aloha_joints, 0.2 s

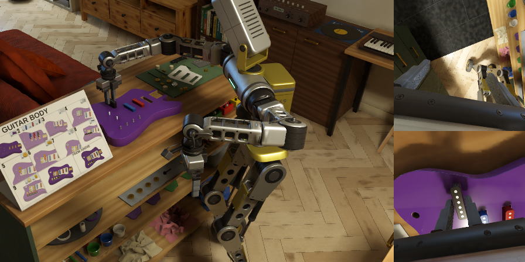R joints 89 40 -96 54 -87 84 70, 574 -346 75, 0 -1 -100, -82 -57 0, 23. L joints -15 111 23 99 111 -93 17, 379 432 236, 0 0 -100, 0 -100 0, 110. Torso joints 424. Base. Camera 648 1440 1189, -22 -78 -59, -97 24 4
[-0.267, 1.943, 0.397, 1.732, 1.942, -1.617, 0.293, 1.00, 1.558, 0.690, -1.684, 0.946, -1.514, 1.469, 1.215, 0.21, 0.424, 0.000, 0.000, 0.000]

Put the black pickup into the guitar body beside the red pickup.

[-0.267, 1.943, 0.397, 1.732, 1.942, -1.617, 0.293, 1.00, 1.558, 0.690, -1.684, 0.945, -1.513, 1.469, 1.215, 0.00, 0.424, 0.000, 0.000, 0.000]
